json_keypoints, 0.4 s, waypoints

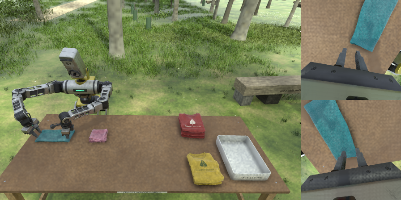R 487 -226 827, -21 14 -97, 95 -21 -23, 29. L 501 -2 828, -21 -17 -96, -97 -11 23, 27. Base. Camera 1523 551 1803, -84 3 -54, 3 100 2
{"right": {"points": [511.8, -243.2, 943.3, 463.6, -221.3, 832.9, 510.6, -231.4, 821.4]}, "left": {"points": [527.0, 18.0, 943.9, 478.3, -4.8, 834.0, 524.2, 0.2, 822.9]}, "base": [0.0, 0.0, 0.000]}

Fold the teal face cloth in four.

{"right": {"points": [492.6, -203.8, 956.3, 452.2, -179.7, 842.8, 497.4, -204.7, 833.6]}, "left": {"points": [518.9, 63.6, 960.1, 477.0, 35.3, 848.3, 524.0, 50.9, 838.2]}, "base": [-0.2, 0.0, 0.000]}
